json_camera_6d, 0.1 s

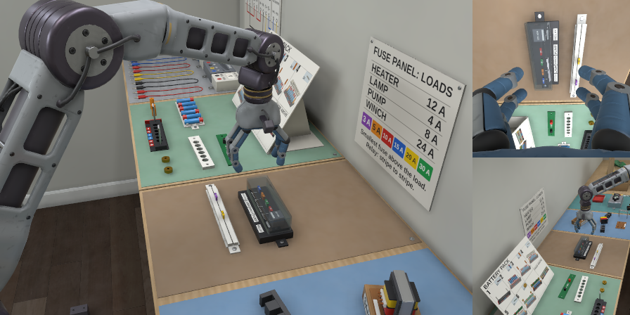R 48 3 979, 2 85 53, -97 15 -21, 79, tips 19 -48 147, 18 47 147, -18 48 147, -18 -48 146. Base. Camera 681, -1 -85 -52
{"arm": {"position": [0.048, 0.003, 0.979], "rotation": [0.253, 0.508, -0.823, -0.967, 0.147, -0.206], "gripper": 0.079, "thumb": [0.019, -0.048, 0.147], "index": [0.018, 0.047, 0.147], "middle": [-0.018, 0.048, 0.147], "ring": [-0.018, -0.048, 0.146]}, "base": [0.000, 0.000, 0.000]}

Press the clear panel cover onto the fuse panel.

{"arm": {"position": [0.045, -0.005, 0.973], "rotation": [0.253, 0.508, -0.823, -0.967, 0.145, -0.208], "gripper": 0.079, "thumb": [0.019, -0.048, 0.147], "index": [0.018, 0.048, 0.147], "middle": [-0.018, 0.048, 0.147], "ring": [-0.018, -0.048, 0.147]}, "base": [0.000, 0.000, 0.000]}
